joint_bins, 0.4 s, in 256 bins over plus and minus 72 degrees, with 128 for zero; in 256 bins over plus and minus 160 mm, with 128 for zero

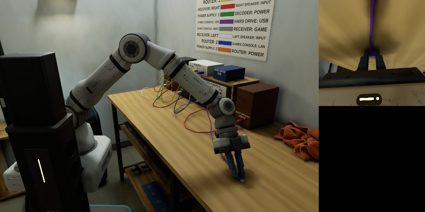R joints 99 43 88 -49 43 98, -156 -637 16, -55 -18 -82, 31 -95 0, 16. Torso joints 353. Base. Camera -763 -423 491, 93 6 -36, 5 -100 -3

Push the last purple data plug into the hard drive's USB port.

127 126 128 130 130 126 0 128 128 128 128
